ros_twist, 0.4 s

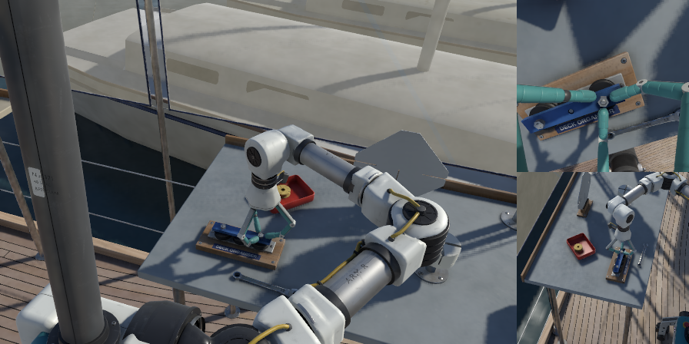R 538 -109 30, 0 0 -100, -80 -60 0, 22, tips 0 -17 168, 15 9 167, -15 9 168. Camera -216 -291 855, 77 20 -61, 28 -96 4

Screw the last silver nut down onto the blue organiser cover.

twist: {linear: {x: 0.000, y: 0.002, z: 0.001}, angular: {x: 0.00, y: 0.01, z: 2.08}}
gripper: {position: 0.022}
thumb: {thumb_x: 0.000, thumb_y: 0.000, thumb_z: 0.000}
index: {index_x: 0.000, index_y: 0.000, index_z: 0.000}
middle: {middle_x: 0.000, middle_y: 0.000, middle_z: 0.000}
